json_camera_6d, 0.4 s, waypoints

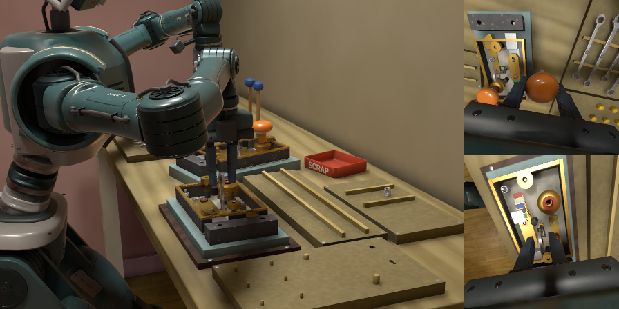R -18 42 1235, 3 96 27, 95 -11 29, 26. L -55 -139 1634, 3 96 28, -32 -25 91, 51. Base. Camera 460, -3 -96 -27
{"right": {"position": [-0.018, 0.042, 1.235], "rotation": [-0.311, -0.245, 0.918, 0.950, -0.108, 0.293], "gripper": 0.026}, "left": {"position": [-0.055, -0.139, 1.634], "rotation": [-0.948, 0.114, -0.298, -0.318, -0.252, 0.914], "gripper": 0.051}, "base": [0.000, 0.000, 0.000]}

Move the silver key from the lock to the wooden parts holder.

{"right": {"position": [-0.018, 0.053, 1.238], "rotation": [-0.312, -0.245, 0.918, 0.950, -0.109, 0.293], "gripper": 0.026}, "left": {"position": [-0.054, -0.140, 1.633], "rotation": [-0.953, 0.109, -0.284, -0.303, -0.252, 0.919], "gripper": 0.041}, "base": [0.000, 0.000, 0.000]}
